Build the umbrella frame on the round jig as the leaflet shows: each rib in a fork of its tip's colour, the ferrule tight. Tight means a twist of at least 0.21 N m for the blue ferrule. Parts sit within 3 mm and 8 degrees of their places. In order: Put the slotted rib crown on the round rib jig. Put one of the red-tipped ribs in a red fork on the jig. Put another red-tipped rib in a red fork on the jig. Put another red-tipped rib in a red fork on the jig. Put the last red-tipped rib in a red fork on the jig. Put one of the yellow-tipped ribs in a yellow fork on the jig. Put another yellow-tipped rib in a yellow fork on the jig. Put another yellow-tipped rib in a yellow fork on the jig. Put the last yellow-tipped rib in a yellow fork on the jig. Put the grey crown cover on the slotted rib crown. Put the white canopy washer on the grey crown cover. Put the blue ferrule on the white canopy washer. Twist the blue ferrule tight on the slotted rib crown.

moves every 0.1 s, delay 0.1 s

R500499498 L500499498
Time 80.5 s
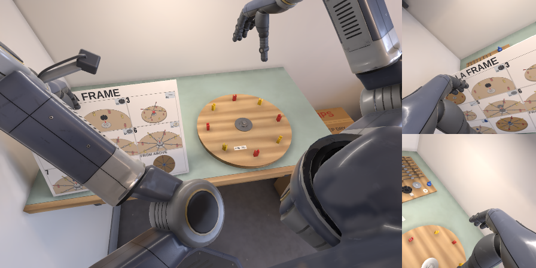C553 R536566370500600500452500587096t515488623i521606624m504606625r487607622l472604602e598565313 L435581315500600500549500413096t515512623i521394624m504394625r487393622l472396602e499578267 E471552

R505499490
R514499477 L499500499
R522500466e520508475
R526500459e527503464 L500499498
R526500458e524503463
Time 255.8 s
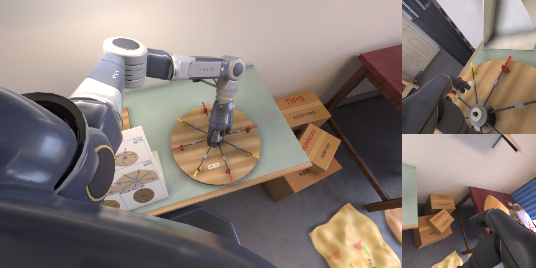C563 R630563261500600500542500591096t515488623i521606624m504606625r487607622l472604602e622565182 L514655332500600500522500598086t515504624i524404625m506402625r490460566l478461560e458578333 E525562

L440497517t500487500i500512500m500512500
L439500517t500488500i500511500m500512500
L441500517500502500500t500488500i500510500m500512500
L441500517500505500500t500496500i500505500m500505500
L442500517500511501500t500498500i500503500m500505500
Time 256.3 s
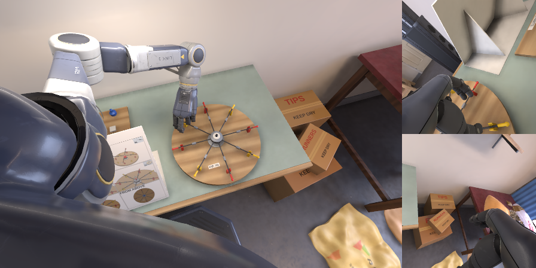C563 R630562261500600500542500591096t515488623i521606624m504606625r487607622l472604602e623565182 L481652342501600500524500597047t515484624i524424626m506421625r490460566l478461560e431572328 E525562

L444500517500518501500t500497500m500503500
L446500516500524500500t500498500i500502500m500502500
L448500515501527500500t500489498i500507499m500505499r500500498l501500498
L451500514501529501500t500497500i500502500m500502500r501500500l501500500
L452499514500530501500t500501500i500498500m501500500r500500501
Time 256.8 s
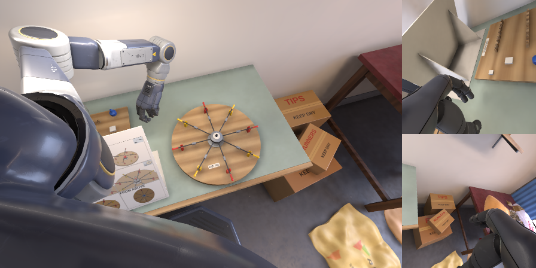C563 R630562261500600500542500591096t515488623i521606624m504606625r487607622l472604602e623565182 L451653351501600500560499580035t515478624i524429625m506427625r490460565l479461559e422565324 E525562

L452499514500530500500t500504501l500500501
L453500513501529500500m500499500
L452500514501529500500
L450500515500528501500
Re500500500 L452503514500526501500e481492483
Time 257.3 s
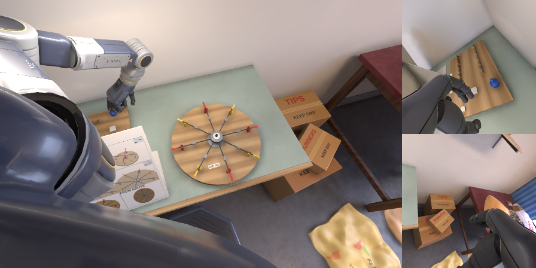C563 R630562261500600500542500591096t515488623i521606624m504606625r487607622l472604602e623565182 L425653359501600500593499537040t515481625i524425625m506426625r490460566l479461560e412556318 E525562

L456509512501523500500e479504479
L467518509501517500500e484515482
L483527504501511500500e495521493
L496525501
L501512500500502500500
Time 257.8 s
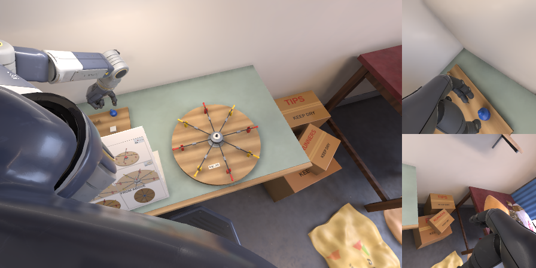C563 R630562262500600500542500591096t515488623i521606624m504606625r487607622l472604602e623565182 L408662364501600500600499504040t515481625i524425625m506426625r490460566l479461560e407563312 E525562

hold
hold
L500499498501499500500
hold
hold
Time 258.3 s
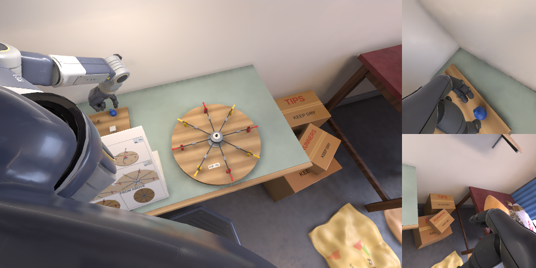C563 R630562261500600500542500591096t515488623i521606624m504606625r487607622l472604602e623565182 L408663364501600500600499504040t515481625i524425625m506426625r490460566l479461560e406563311 E525562

L500507500e501511499
L500514499e501520497
L500515497500500500500e501518497
L499514498e503513500
L499512499e503510500
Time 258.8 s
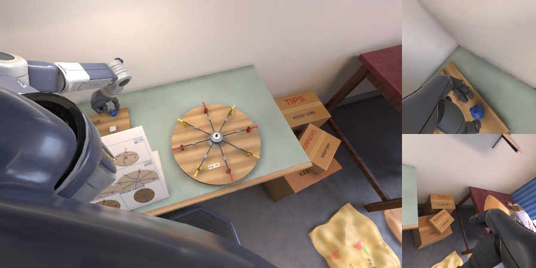C563 R630562261500600500542500591096t515488623i521606624m504606625r487607622l472604602e623565182 L408668364501600500600499504040t515481625i524425625m506426625r490460566l479461560e407569310 E525562

L500511499
L500509499
L500507499
hold
hold
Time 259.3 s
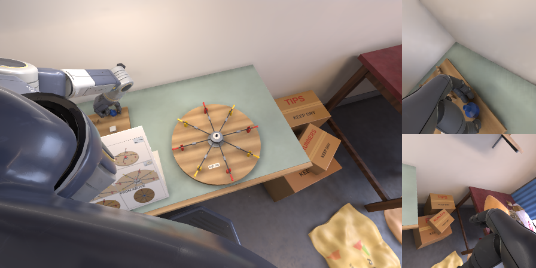C563 R630562261500600500542500591096t515488623i521606624m504606625r487607622l472604602e623565182 L407674364500600500600500504040t515481625i524426625m506426625r490460566l479461560e408573311 E525562

hold
Lt500495500i500504500m500504500
Lt500494500i500511500m500510500
hold
Lt500494500i500506500m500505500
Lt500495500i500503500m500502500
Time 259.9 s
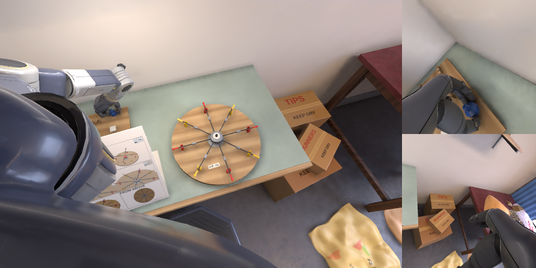C563 R630562262500600500542500591096t515488623i521606624m504606625r487607622l472604602e623565182 L407674364500600500600500504026t515476625i524434626m506435625r490460566l479461560e408573311 E525562

Lt500495500
Lt500493498i500504499m500503499r500500499
Lt501482495i499509497m500509497r500500497l500500498
Lt502477492i498512496m500511495l501500497
Lt502482494i498510497m500509496r500500497
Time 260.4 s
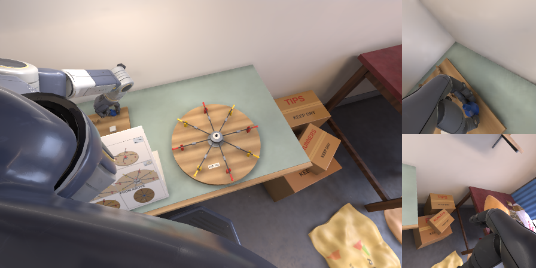C563 R630562262500600500542500591096t515488623i521606624m504606625r487607622l472604602e623565182 L408674364501600500600499504021t515472624i524437625m506436625r490460565l479461559e408573311 E525562

L499501499t501484496i499508498m500508497r500500497l501499497
Lt501486496i499507498m499507498
Lt501487497r500500497l500500498
L500499499t501489498i499505499m500505499r500500497l500500498
L500491499t501491498i499504499l500500498
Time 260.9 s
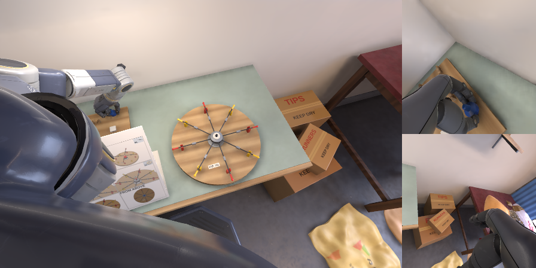C563 R630562262500600500542500591096t515488623i521606624m504606625r487607622l472604602e623565182 L407674364501600500600499504020t515472624i524438625m506437625r490460561l479460555e408573311 E525562

L499480499t501492498i499504499m500504498r500499497l500499498
L499470497500497500500t500499500i500501500m500501500r500499498
L501463494500493500500r500499501l500499501
L511459488500487500500t500497500m500501500r500500503l501500503
L523459481500482500500r500500504
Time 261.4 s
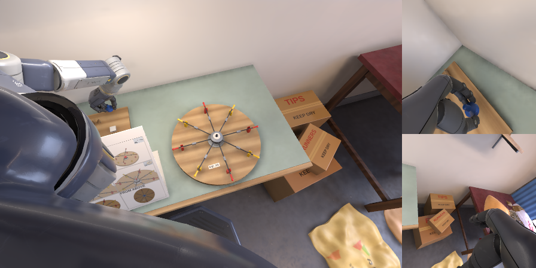C563 R630562261500600500542500591096t515488623i521606624m504606625r487607622l472604602e623565182 L408662363500600500600500509022t515474625i524437626m506436626r490459558l478459553e405565309 E525562

L536470476499479500500t501497499
L546483473499476500500r500500502l500501502
L551493472499474500500t500498499r500500502e512515511
L552498473500474499500e515518513
L552501474500473499500t500495499i499502499m500502499e519510517
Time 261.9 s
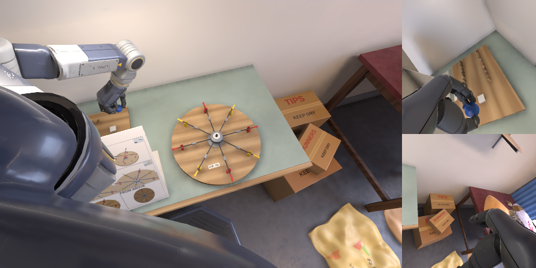C563 R630563262500600500542500591096t515488623i521606624m504606625r487607622l472604602e623565182 L430648349500600500586500552022t515474624i524437626m506436626r490459563l479461557e409564314 E525562

L553501476499473500500t501493499i499503499m500503498r500500498l500499499e522502520
L554500478499473500500t501492498m500504498r500500497l500499498e525505520
L556500480499473499500t501491498i499504499e522511515
L557500483499473499500r500500497l501499498e520516511
L557501485500474499500t500491498i499505499m500505499l501499498
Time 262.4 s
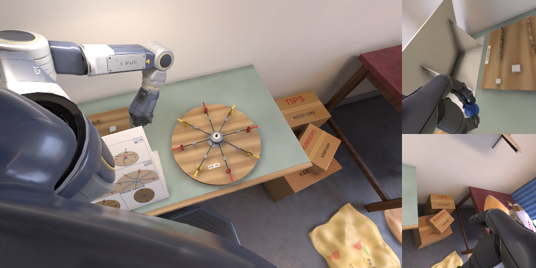C563 R630562261500600500542500591096t515488623i521606624m504606625r487607622l472604602e623565182 L460648338500600500550500586021t516473624i524437625m506437625r490459560l478460555e420568322 E525562

L557501487500474499500r500499497l500499498
L558500489500475499500m500505498l500500498
L560500491500476499500i500504499r500499498l500500498
L561500492500476499500t501493499i500503499m500504498r499499499
L560501494500477499500t501494499m500503499
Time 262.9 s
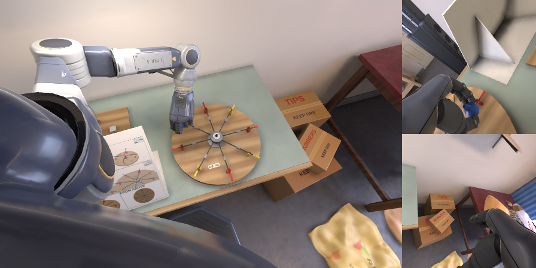C563 R630562261500600500542500591096t515488623i521606624m504606625r487607622l472604602e623565182 L491648332500600500506500600020t515473624i524438626m506437625r490458557l478459552e434576328 E525562

L557502495500479499500i499502499r500500501l500500501
L548508496500483499500t500495499m500502499
L538515498500487499500r500501502l501501502
L524522500500490499500
L511524501500493499500t500494499
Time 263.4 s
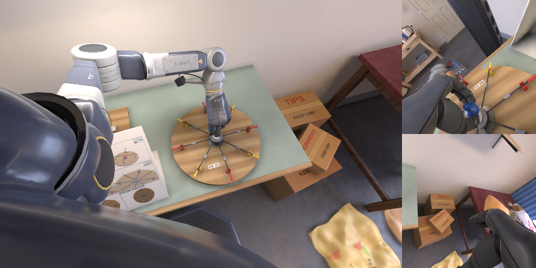C563 R630562261500600500542500591096t515488623i521606624m504606625r487607622l472604602e622565182 L516651331500600500477500597021t515474624i523437625m507437625r490458558l478459553e445581330 E525562

L502516500t501493499m499503499
L499505500m499504499r500499499l500499499
L499500500501500500500i500503499
hold
Lt500494499m500503499
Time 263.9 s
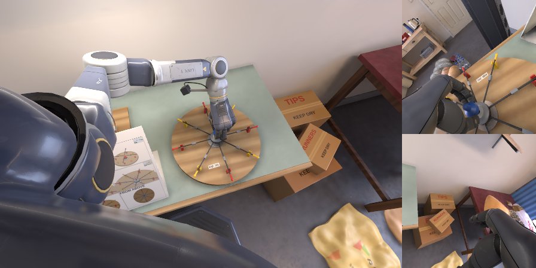C563 R630562261500600500542500591096t515488623i521606624m504606625r487607622l472604602e622565182 L519658331500600500471500596021t516473625i523437625m506437625r490458558l478459553e448584329 E525562

L499500499t500495499i500502500m500502499r500500501l500500501
L499502499t500496499l500501501
L499504498r500501502
L500504498t500497499l501501501
L499504499i500501499m500501499r500501502l501500502
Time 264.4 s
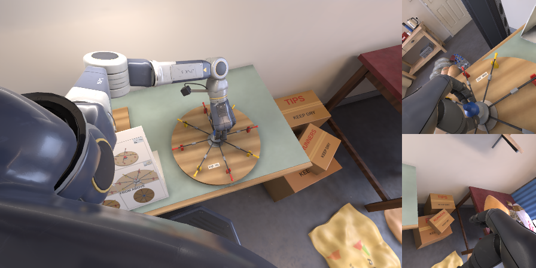C563 R630562261500600500542500591096t515488623i521606624m504606625r487607622l472604602e622565182 L519659331500600500471500596021t516474625i524437626m506437625r490458560l478460554e448585329 E525562

L499504500l501500502
L499504499t500494499i499502500m500502500
Lt500491498i499504499m500504499r500500499l500500499
Lt500487497i499506499m500506498r500499498l500500498
Lt500489498r500500497
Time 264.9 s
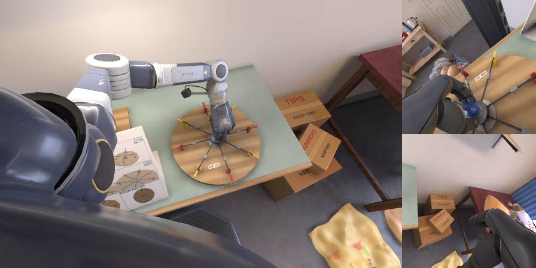C563 R630562261500600500542500591096t515488623i521606624m504606625r487607622l472604602e622565182 L519661331500600500471500596021t516473624i524437625m506437625r490459561l479460555e449585329 E525562

Lt500491498i499504499m500504498r500499497l500499498
Lt500492499l500499498
Lt500494499i500502499m500503499
Lt500495499m500502499
L500500499t500496499i500501500m500501500r500500501l500501501
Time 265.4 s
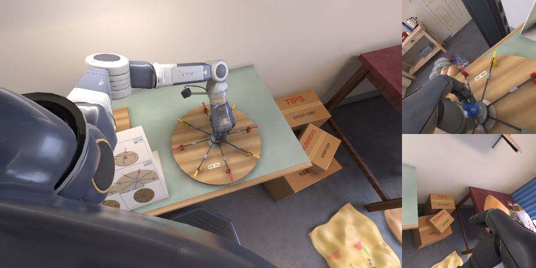C563 R630562261500600500542500591096t515488623i521606624m504606625r487607622l472604602e622565182 L519661331500600500471500596021t515474625i524438625m506437625r490458557l478459552e449585329 E525562

Lt500497499r500501503l501501502
Ll501501503
Lr500501503
L499500499l500500502
Lt500495499
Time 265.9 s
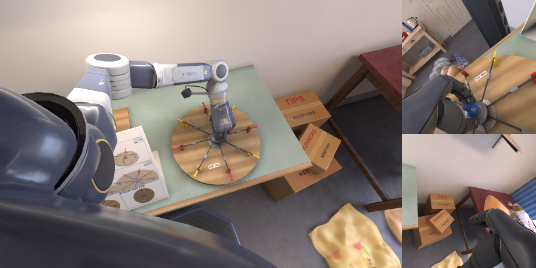C563 R630562261500600500542500591096t515488623i521606624m504606625r487607622l472604602e622565182 L519661331500600500471500596022t515474625i524437626m506437625r490459561l479460555e449585329 E525562

L499500499500504500500t500493499i500502499m500502499r500499499l500500499
L499501499500510500500
L499501499500519500500r500499498
L499500499500528500500t499494499
L499500499500537500500i499503499l500499499
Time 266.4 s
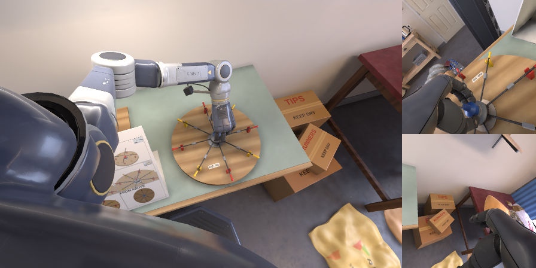C563 R630562261500600500542500591096t515488623i521606624m504606625r487607622l472604602e623565182 L519661331500600500491500600021t516474625i524437625m506437625r490458560l479460554e457584331 E525562

L498501499500545500500m500502499r499500499
L498501499500550500500
L498500500500552500500t499493498
L498500500501552500500t499492498r500500499l500500499
L499500500501552500500m500502499
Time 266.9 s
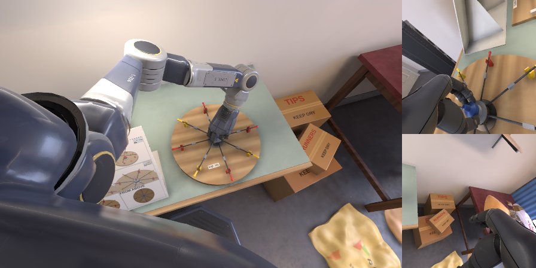C563 R630563261500600500542500591096t515488623i521606624m504606625r487607622l472604602e622565182 L518661331501600500570500571021t516474624i524437625m506438625r490458559l478459553e475578332 E525562

L499500500500552500500t499490498i499504499m500503499r500499498l500500499
L499500500500552500500t499490498i499505499m500504499l500499499
L499500500501552500500t499489498r500499498l500499499e509488501
L499500500501552500500t499490498
L499500500501552500500t499491498l501500499
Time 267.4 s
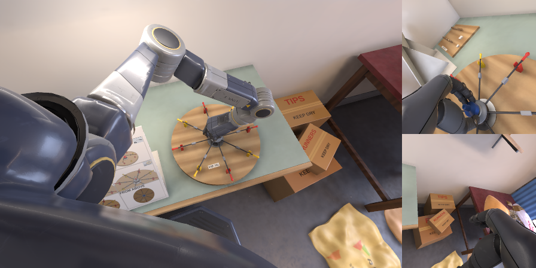C563 R630563261500600500542500591096t515488623i521606624m504606625r487607622l472604602e622565182 L518661331501600500600499491020t516473624i523437625m506437625r490457557l478458552e481572332 E525562

L499500500500551500500t499493498i500504499m500503499
L499500500500551500500t498495499l501500500
L499500500500551500500t498496499i500503499m501502499r500500502l501501501e486487505
L499500500501547500500r500501503l501501502e481492505
L499500500501540500500t499496499m500501500l500501503
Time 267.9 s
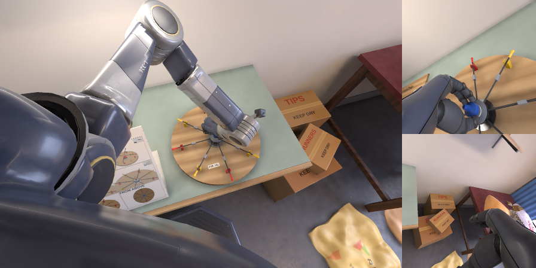C563 R630562261500600500542500591096t515488623i521606624m504606625r487607622l472604602e622565182 L519661332500600500548500412021t515473625i524437625m506437625r490457557l478458551e478562335 E525562

L499500499500531500500t499495499r500501502
L499500499500523500500t500494499m500502500
L499500499500514499500t500493498m500503499
L499500500500506499500r500500499l501500499
L499500500t500494499
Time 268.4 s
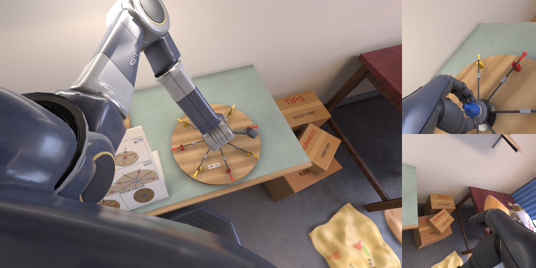C563 R630562261500600500542500591096t515488623i521606624m504606625r487607622l472604602e622565182 L519661332500600500496500400021t515473624i524437625m506437625r490459560l478459554e473555336 E525562

hold
Li499504499
hold
Lt500495499i499503499
L499500500
Li500502500m500502499r500500501l500500501
Lt500496499
L499500500t500495499
hold
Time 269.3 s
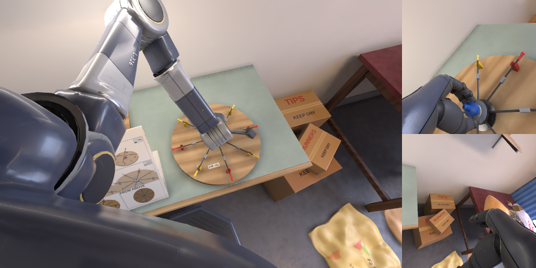C563 R630562261500600500542500591096t515488623i521606624m504606625r487607622l472604602e622565182 L519661332501600500495500400021t515474625i524437625m506437625r490459560l478460554e473555336 E525562

Lt500497499m500501499
Lt500499500i500501500m500501500
Lt500501500i500499500m500499500
L499500500t500502500i500497500m500498500
Lt500503500i500496500m500496500
Lt500504500i500495500m500495500
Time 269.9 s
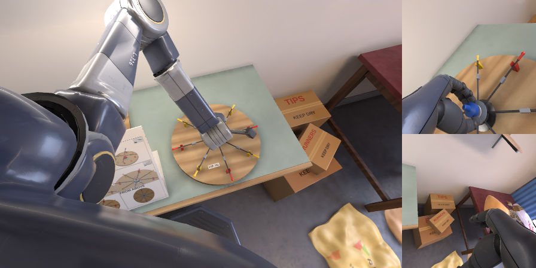C563 R630562261500600500542500591096t515488623i521606624m504606625r487607622l472604602e622565182 L519662332501600500495500400025t515476625i524435626m506436625r490459560l478460554e473555336 E525562

Li500494500m500494501r500500502l500500502
Lt500501500l501502503
hold
Lt500499500m500499500r500500502l501501503
L499500499500498500500r500500502l500500502
L499500498500488500500r500500502
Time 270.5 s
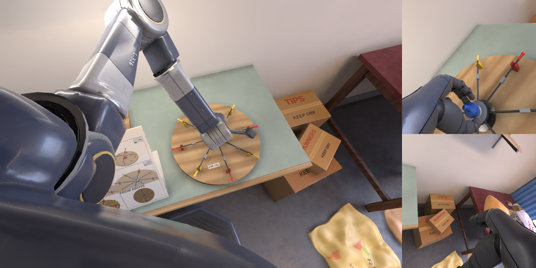C563 R630562261500600500542500591096t515488623i521606624m504606625r487607622l472604602e622565182 L519662332501600500495500400034t515479625i524429626m506429626r490459562l479461557e473555336 E525562

L500499498500476500500r500500502l500500501
L500499499500461500500
L500499499500450500500r500501501
L499499499500445500500r500501501e510529494
L499499500500444500500
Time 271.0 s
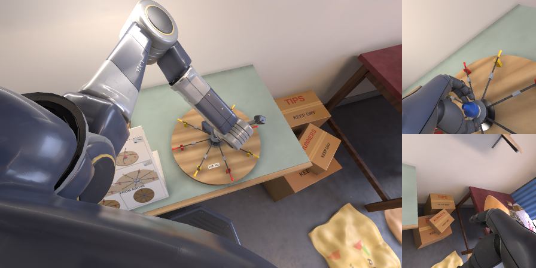C563 R630562261500600500542500591096t515488623i521606624m504606625r487607622l472604602e622565182 L519661332501600500558500418034t515478625i524429626m506429625r490459565l479461559e478567334 E525562

L498500500499444500500
L499500500499444500500
L499500500500445500500
L498499500500445500500
L498499500500445499500
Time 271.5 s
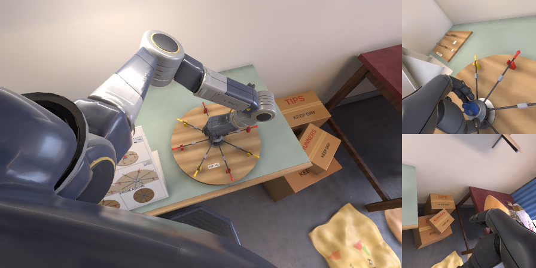C563 R630562261500600500542500591096t515488623i521606624m504606625r487607622l472604602e622565182 L519661332500600500599500511034t515478625i524429626m506429625r490460566l479461559e479577331 E525562

L498499500500444499500
L498500500500444500500
L498500500500445500500e470517497
L498500500500445499500
L498499500500444499500
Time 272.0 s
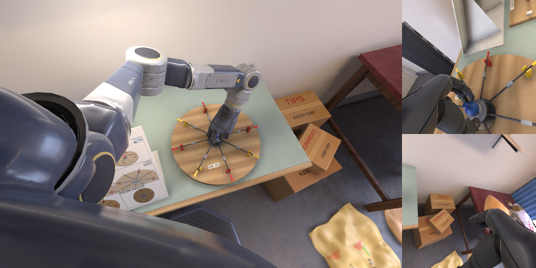C563 R630562261500600500542500591096t515488623i521606624m504606625r487607622l472604602e622565182 L519661332500600500549500587034t515478625i524429626m506429625r490460566l479461559e469584330 E525562

L497499499500444500500
L498499499500444500500
L498499499500444499500
L498499499500445499500
L498499498500445500500
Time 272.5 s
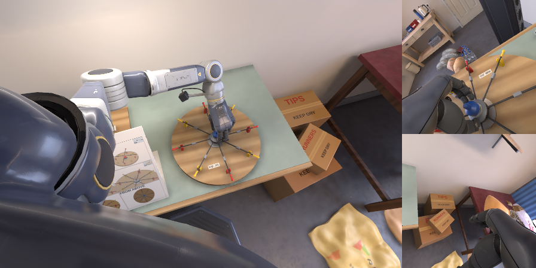C563 R630563261500600500542500591096t515488623i521606624m504606625r487607622l472604602e622565182 L519661332500600500439500579034t515478625i524429626m506429625r490460566l479461559e436595320 E525562

L499499498500447500500e460516466
L500499498500458499500
L501499498500472499500
L500499499500486499500
hold
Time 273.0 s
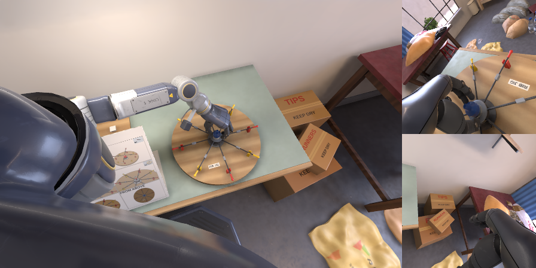C563 R630562261500600500542500591096t515488623i521606624m504606625r487607622l472604602e623565182 L519661332500600500402500517034t515478625i524429626m506429625r490460566l479461559e424600308 E525562

hold
hold
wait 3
L498500499
hold
hold
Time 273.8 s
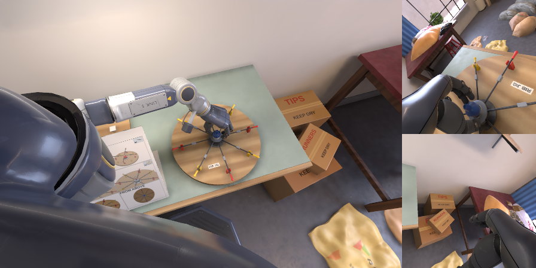C563 R630562261500600500542500591096t515488623i521606624m504606625r487607622l472604602e623565182 L518661332501600500401501514034t515478625i524429626m506429625r490460566l479461559e422600307 E525562

hold
Lt500494500i500506500m500505500
hold
Lt500494500i500506500m500505500
Lt500496499i499503499m500502499
Lt501489497i499506498m500505498r500500498l500499498
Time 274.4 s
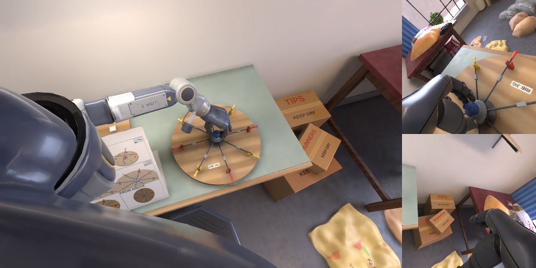C563 R630562261500600500542500591096t515488623i521606624m504606625r487607622l472604602e623565182 L519661331501600500401501514023t515472625i524435626m506434625r490460566l479461559e423600307 E525562

Lt501483495i499508498m500508497r500500497l501500497
L499499499500503500500t501483494i499509497m500508497l501500497
L500499499500509500500r500500497l501499497
L500499500500517501500t501485495r500500497l501500498
L500499501500526501500t501485496l500500498
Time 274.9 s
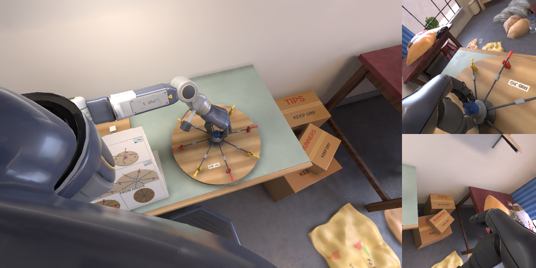C563 R630562261500600500542500591096t515488623i521606624m504606625r487607622l472604602e623565182 L519661331501600500403501523019t515470623i524435625m506435625r490460562l479460555e423599308 E525562

L499499500500536500500t501483495m500508497r500500497l500500498
L499499500500545500500i498509497l500500498
L499499500500550500500i498509498r500499497l500499498
L500500500500552500500t501484496m499507498
L500500500500552500500
